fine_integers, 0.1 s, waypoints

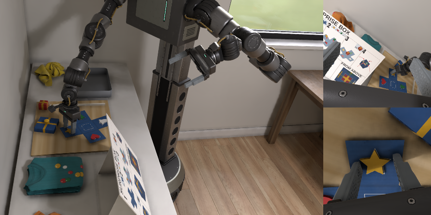R 585 -56 30, 5 0 -100, -4 -100 -1, 49. L 436 413 505, 81 -40 -42, -29 -91 31, 110. Base. Camera 1304 975 1040, -68 -48 -56, -65 75 14
58529,-5633,3003,-31353,600,-819,4931,43608,41252,50459,23392,-1276,13741,11000,0,0,0

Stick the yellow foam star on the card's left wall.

59199,-5350,3552,-31354,599,-838,4931,43592,41260,50490,23391,-1278,13742,11000,89,0,0
